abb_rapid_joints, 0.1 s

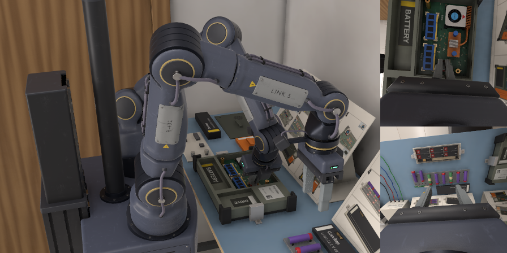R joints 8 4 -4 105 -21 68 -4, 375 -342 242, 0 0 -100, 0 100 0, 60. L joints -31 60 8 99 -49 67 -16, 389 37 46, 0 48 -88, 100 0 0, 6. Torso joints 537. Base. Camera -84 -1099 845, 21 87 -45, 97 -25 -3
T_ROB_R: MoveAbsJ [7.7,4.3,-4.1,105.0,-20.7,67.6,-4.5], vmax, fine, tool0;
T_ROB_R: g_MoveTo 60.1;
T_ROB_L: MoveAbsJ [-30.5,59.7,8.1,98.5,-48.6,67.4,-15.6], vmax, fine, tool0;
T_ROB_L: g_MoveTo 5.5;
Set_torso [537.4];
Set_base [0.0,0.0,0.0];

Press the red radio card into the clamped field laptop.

T_ROB_R: MoveAbsJ [7.6,4.2,-4.1,105.0,-20.7,67.8,-4.5], vmax, fine, tool0;
T_ROB_L: MoveAbsJ [-30.5,58.2,8.4,98.9,-48.1,68.2,-16.3], vmax, fine, tool0;
T_ROB_L: g_MoveTo 7.8;
Set_base [0.0,0.1,0.0];
